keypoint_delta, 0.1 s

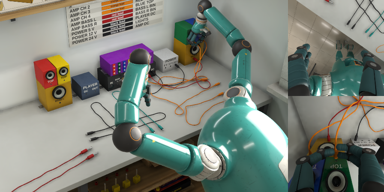R 296 1088 2112, -10 99 13, -80 -1 -59, 4, tips 0 -11 129, 12 9 130, -12 10 131. L -2 974 1325, 0 100 0, 45 0 89, 126, tips 0 75 145, 12 -74 147, -12 -74 147. Base. Camera 1231, 1 56 83, 100 -2 0

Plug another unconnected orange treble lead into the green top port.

R497502505496500497503501502t500513491i500490495m500487493 L500500500 B500500500
